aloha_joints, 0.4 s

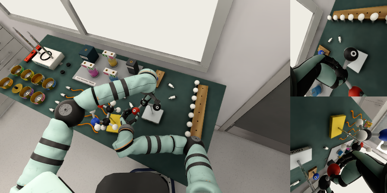R joints 46 17 -62 122 29 -127 20, 435 -21 149, 76 -56 -33, 47 83 -31, 28, tips 14 21 104, 18 62 105, 3 60 105. L joints 103 9 -87 59 120 -99 61, 483 -74 155, -31 48 -82, -72 45 53, 28, tips 14 -27 103, 18 -67 106, 1 -68 106. Torso joints 290. Base. Camera 148 -155 850, 46 10 -88, -2 -99 -13
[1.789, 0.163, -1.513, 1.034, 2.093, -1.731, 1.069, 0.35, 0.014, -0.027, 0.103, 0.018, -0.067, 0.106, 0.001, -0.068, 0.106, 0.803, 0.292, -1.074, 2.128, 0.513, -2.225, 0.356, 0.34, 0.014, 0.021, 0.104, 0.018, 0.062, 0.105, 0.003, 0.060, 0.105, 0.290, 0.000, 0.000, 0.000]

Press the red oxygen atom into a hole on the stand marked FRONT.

[1.790, 0.137, -1.515, 0.977, 2.119, -1.763, 1.051, 0.42, 0.015, -0.024, 0.102, 0.018, -0.072, 0.106, 0.002, -0.073, 0.106, 0.805, 0.285, -1.080, 2.125, 0.513, -2.227, 0.362, 0.42, 0.014, 0.017, 0.104, 0.018, 0.066, 0.106, 0.003, 0.063, 0.105, 0.290, 0.000, 0.000, 0.000]
